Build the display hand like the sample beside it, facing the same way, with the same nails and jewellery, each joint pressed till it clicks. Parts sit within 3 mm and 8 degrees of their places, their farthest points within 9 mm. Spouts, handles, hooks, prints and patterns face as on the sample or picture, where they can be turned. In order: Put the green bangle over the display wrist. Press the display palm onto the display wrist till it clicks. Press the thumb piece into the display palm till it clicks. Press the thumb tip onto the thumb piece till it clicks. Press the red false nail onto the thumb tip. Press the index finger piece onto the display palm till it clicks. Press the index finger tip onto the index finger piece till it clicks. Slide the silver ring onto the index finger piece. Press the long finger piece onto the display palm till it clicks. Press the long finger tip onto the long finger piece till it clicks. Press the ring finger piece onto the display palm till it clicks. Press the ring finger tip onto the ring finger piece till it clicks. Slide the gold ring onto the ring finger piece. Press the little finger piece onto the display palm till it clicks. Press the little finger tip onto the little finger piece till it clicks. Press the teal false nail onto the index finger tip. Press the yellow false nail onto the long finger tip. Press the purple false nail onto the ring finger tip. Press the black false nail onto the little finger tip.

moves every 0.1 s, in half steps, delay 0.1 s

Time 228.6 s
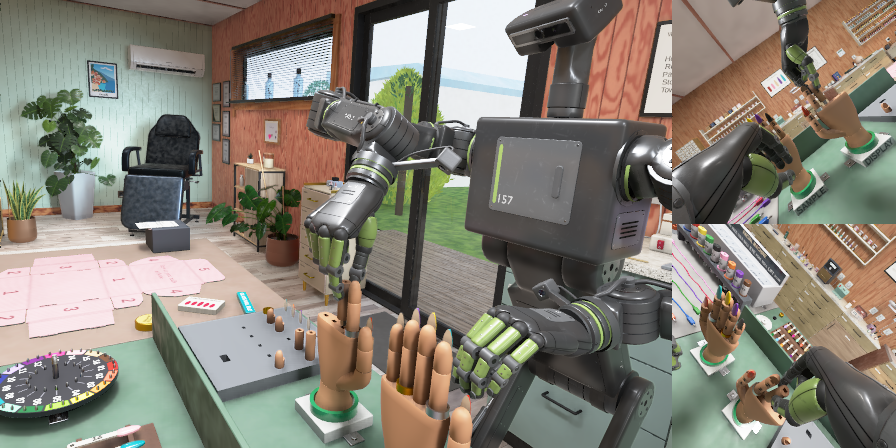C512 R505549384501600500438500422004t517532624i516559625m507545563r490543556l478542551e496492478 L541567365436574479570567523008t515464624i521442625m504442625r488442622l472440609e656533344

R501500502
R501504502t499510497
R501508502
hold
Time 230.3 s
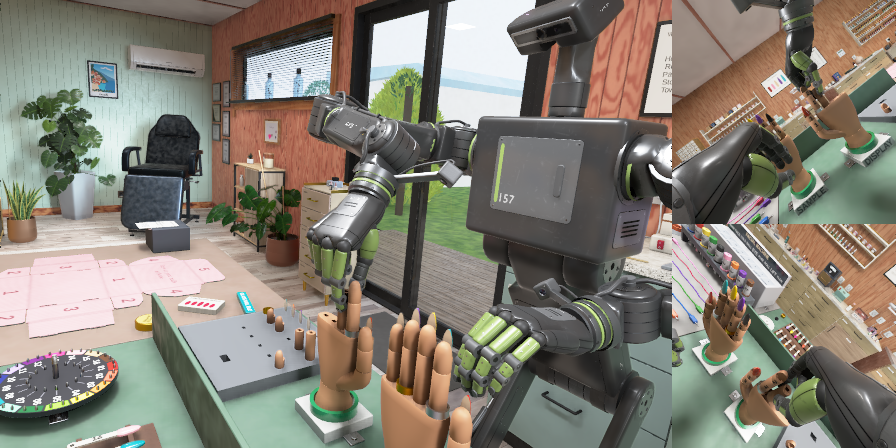C512 R506553384500600498438498421002t514535623i517559625m507545563r490543556l479542551e496494478 L542566365436574479570567523008t515464624i521442625m504442625r488442622l472440609e655533344

hold
R498534508t504527489i505470485
R498518506t502514496i502485495
R499502502t500499500i500501500
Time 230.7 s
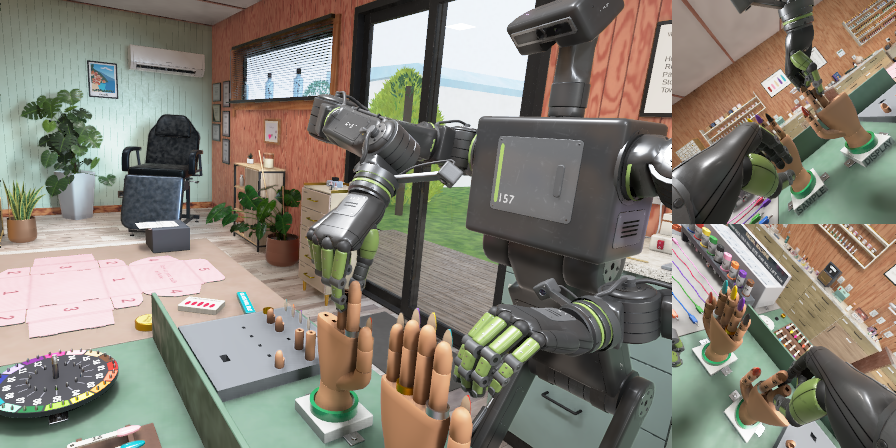C512 R506553384500600498438498421002t514535623i516559625m507545563r490543556l479542551e496494478 L542566365436574479570567523008t515464624i521442625m504442625r488442622l472440609e655533344

R499500502t500498500i500502500
Rt500497500i500504500
Rt500494500i499507500m500499503r500499502l500499502
R503498505t501493501i499507500m500499505r500499504l500499503
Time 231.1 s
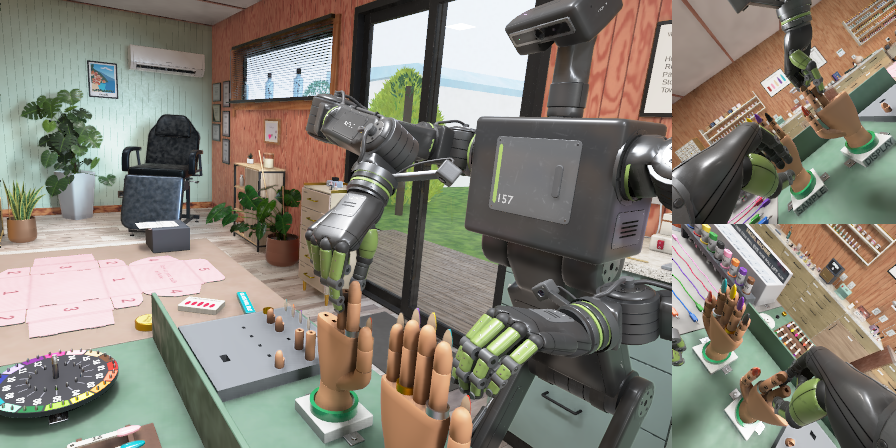C512 R505553384501600500438500421008t514531623i516563625m507545563r490543556l479542551e496494477 L541567365436574479570567523008t515464624i521442625m504442625r488442622l472440609e655533344

Rt501496501i499504500m500499508r500497505l500498506
Rr500499506l500499504
R499494502t501501500i500499500m500500506r500499506l501499505
R499486502t500501500m500500502r500500502l500500502
